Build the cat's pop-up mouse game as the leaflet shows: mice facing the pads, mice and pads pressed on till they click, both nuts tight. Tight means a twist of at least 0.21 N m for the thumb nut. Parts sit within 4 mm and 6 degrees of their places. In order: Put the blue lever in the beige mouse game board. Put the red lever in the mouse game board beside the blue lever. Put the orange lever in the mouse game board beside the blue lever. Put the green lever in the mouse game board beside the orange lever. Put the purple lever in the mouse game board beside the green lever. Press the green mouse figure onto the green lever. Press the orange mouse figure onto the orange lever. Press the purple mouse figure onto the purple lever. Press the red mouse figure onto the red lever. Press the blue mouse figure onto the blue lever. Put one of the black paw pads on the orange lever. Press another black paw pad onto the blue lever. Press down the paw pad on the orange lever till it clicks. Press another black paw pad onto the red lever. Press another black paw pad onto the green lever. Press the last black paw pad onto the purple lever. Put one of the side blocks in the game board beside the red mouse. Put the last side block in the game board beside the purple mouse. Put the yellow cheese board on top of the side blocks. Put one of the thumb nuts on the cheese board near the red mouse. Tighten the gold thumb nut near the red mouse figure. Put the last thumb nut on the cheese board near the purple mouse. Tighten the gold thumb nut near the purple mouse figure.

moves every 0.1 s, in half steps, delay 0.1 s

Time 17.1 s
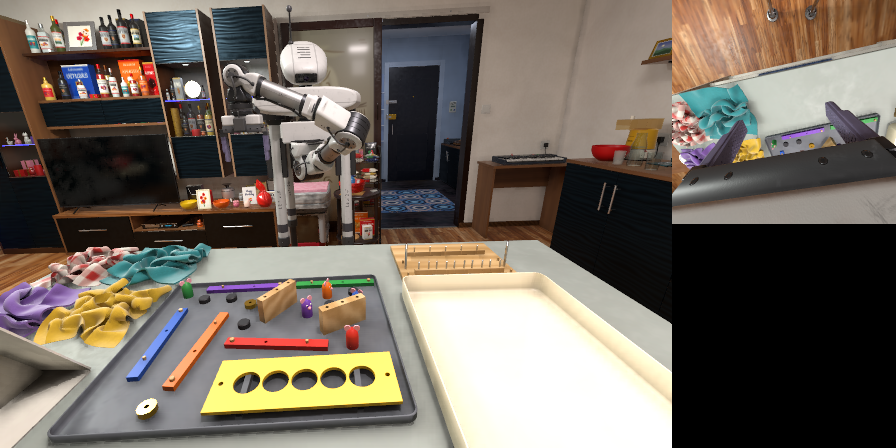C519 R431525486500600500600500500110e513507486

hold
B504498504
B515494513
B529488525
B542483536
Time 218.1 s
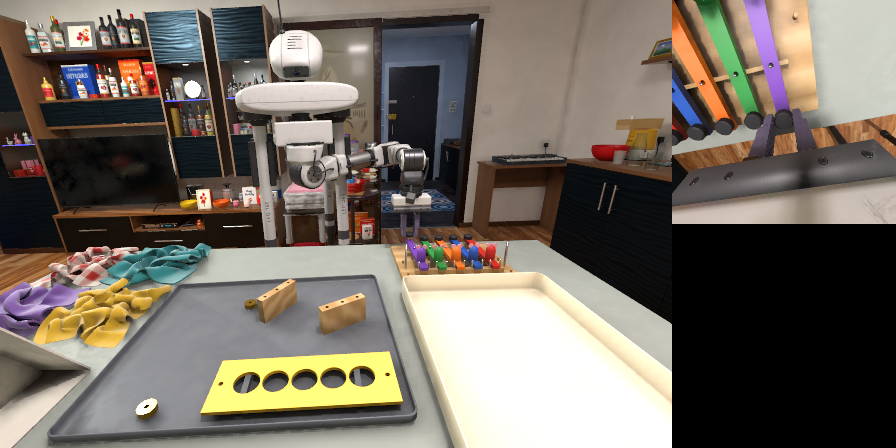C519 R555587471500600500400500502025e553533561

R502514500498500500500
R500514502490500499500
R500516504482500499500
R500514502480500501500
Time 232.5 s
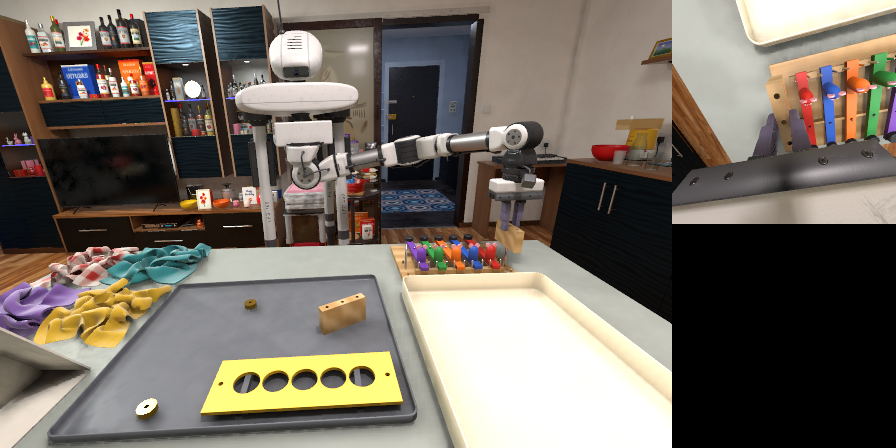C519 R611569433501600498400501501017e561525509

hold
R498506500
R498504500
R496504502502502502500
R496504504
hold
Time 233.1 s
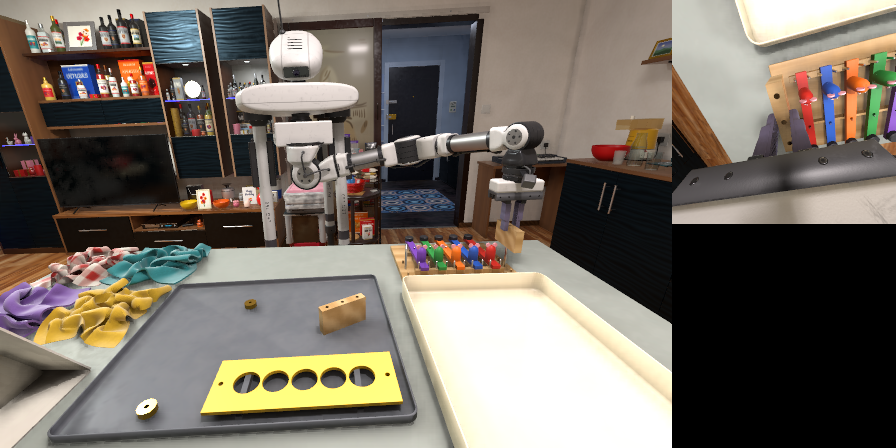C519 R611569433501600499400501502017e561525508

R500504500
R502504496502498502500
R502504494
R498504496500500500500
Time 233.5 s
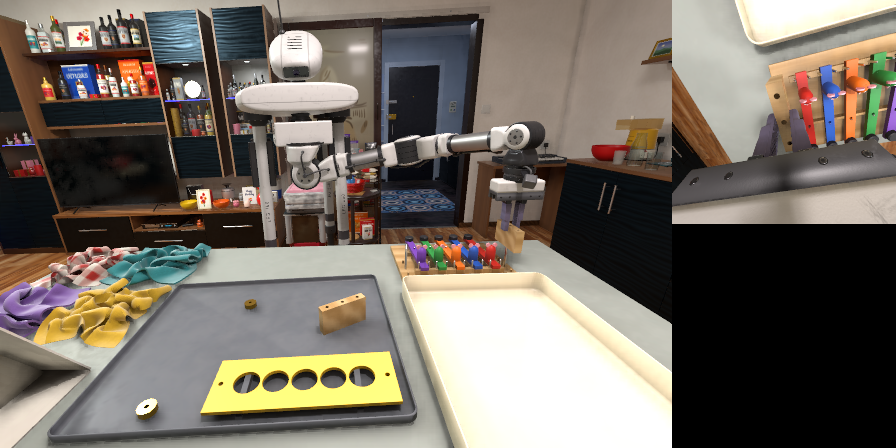C519 R611569433500600500400500501017e561525508

R494504498498504500500
R496504500498502500500
R500504502
R502504504500498502500
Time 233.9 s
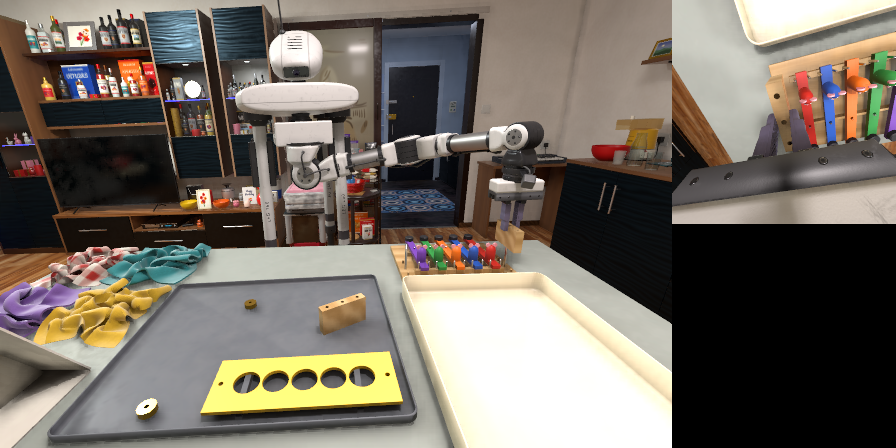C519 R611569433501600499400501502017e561525508

R504504504500496502500
R502506502
R498508498502502500500
R496504498
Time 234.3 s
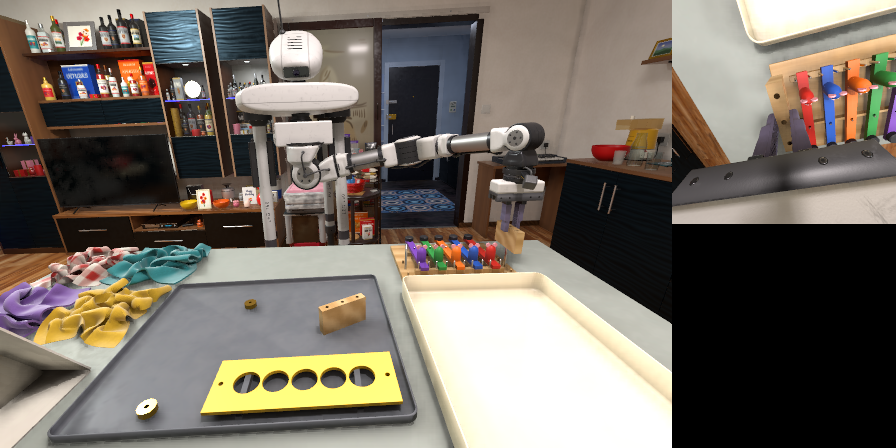C519 R611570433500600499400500501017e561525508

hold
hold
R498514500
R498528500
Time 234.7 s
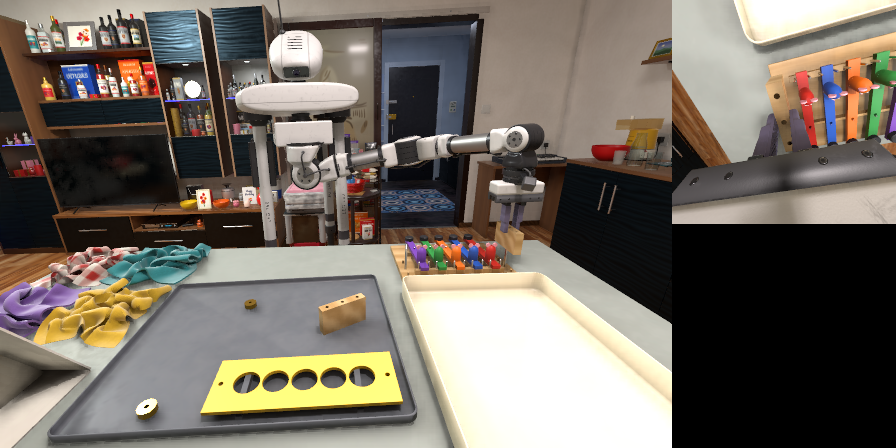C519 R611571433501600500400501502017e561525508

R498538500
R498538498
R498536500
R498530500
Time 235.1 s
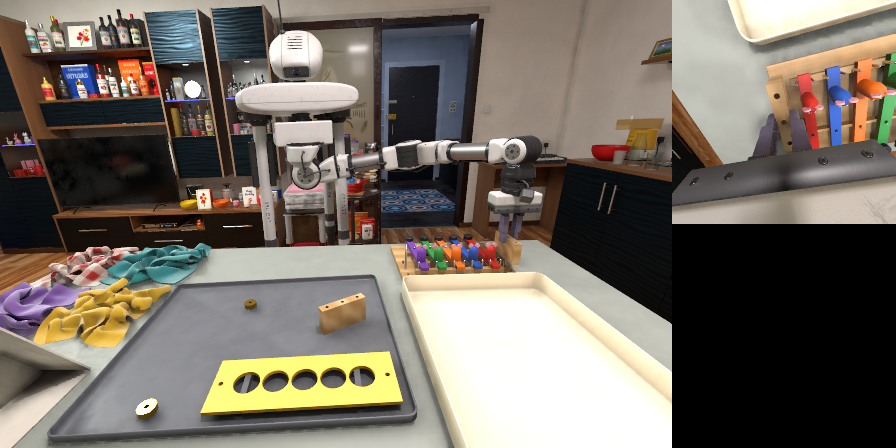C519 R611578433501600500400501502017e562529509

R498524500
R498520500
R498520500
R498520498
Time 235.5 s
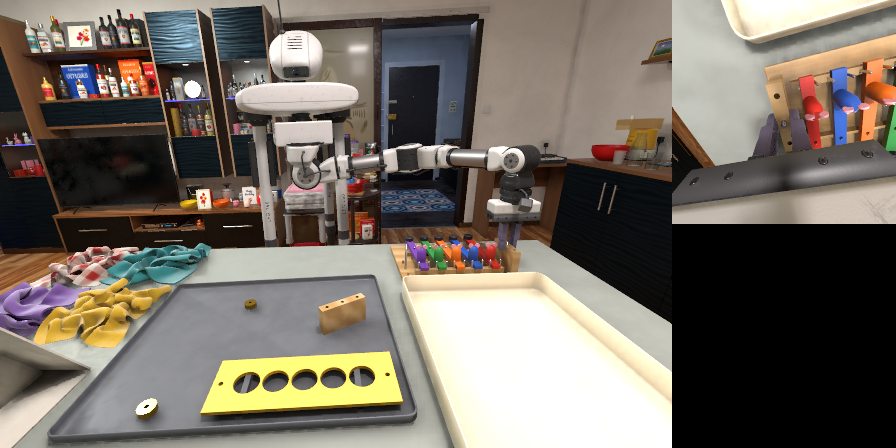C519 R611583433501600500400501502017e562531510

R498514498
hold
hold
R498504498
R498502498500500500515
R498502498500500500507
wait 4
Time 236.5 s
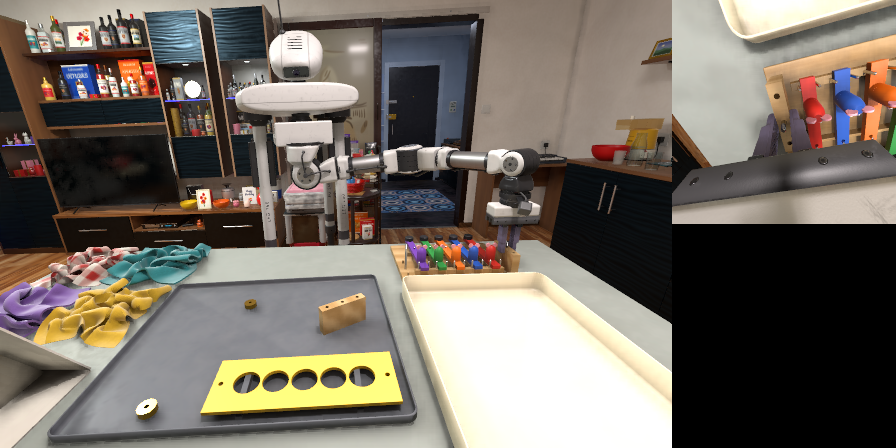C519 R611585433501600499400501502017e563532510

hold
hold
hold
hold
hold
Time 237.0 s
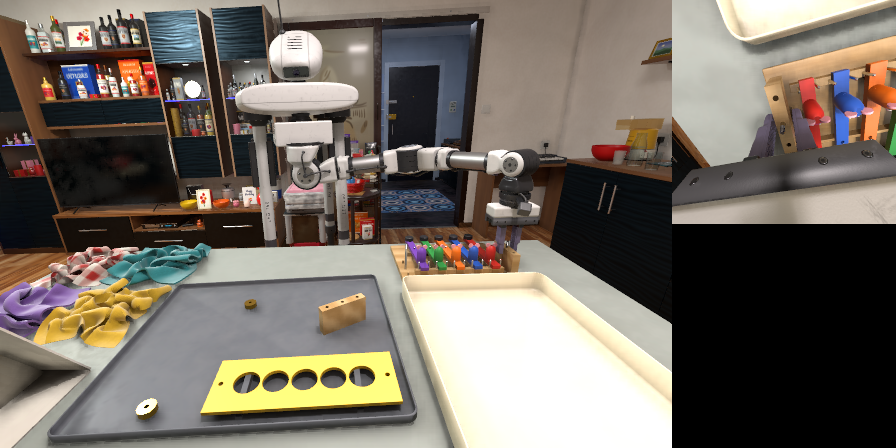C519 R611585433500600499400500502024e562533510

hold
R502500502
hold
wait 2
R500482500
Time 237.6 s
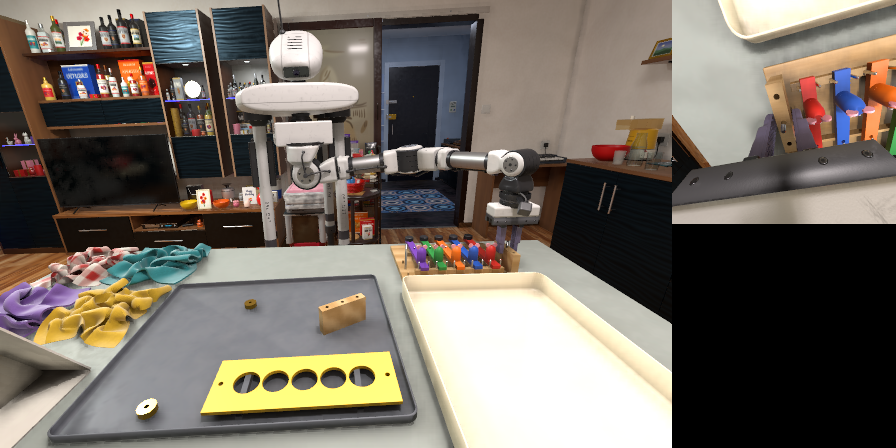C519 R611585433500600499400500502024e563533510

R498462500500500500510
R490440495
R477434489
R445448475500504500500
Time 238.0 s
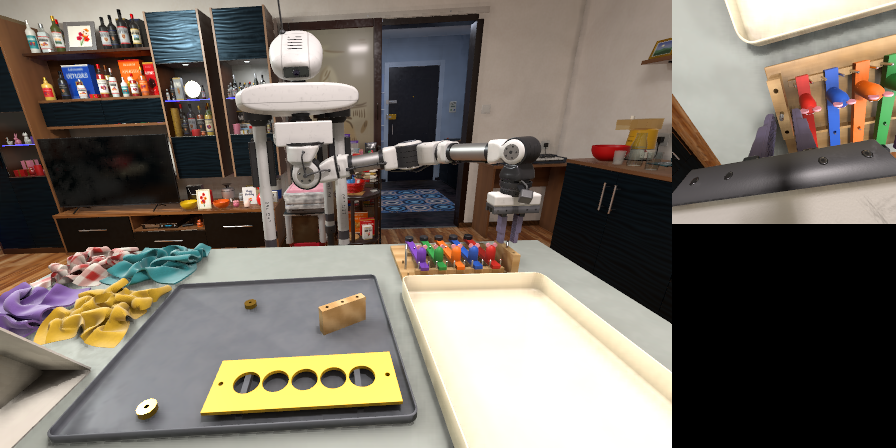C519 R610576432501600499400501502025e562529509

R414472461500510500500
R398488452500516502500e498496496
R397496450500520502500e499504486
R397502450500524500500
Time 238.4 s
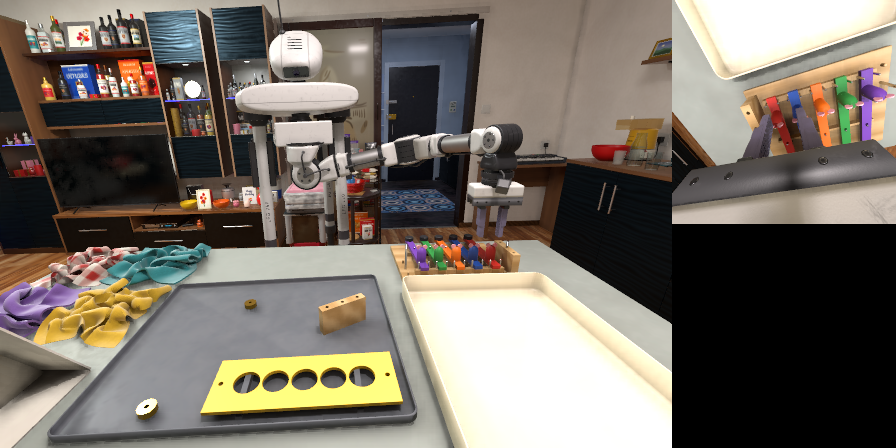C519 R591570424500600499401500510034e561525509

R395500450500528500500
R394500452500528502500
R394500452500528502500
R397500450500528502500
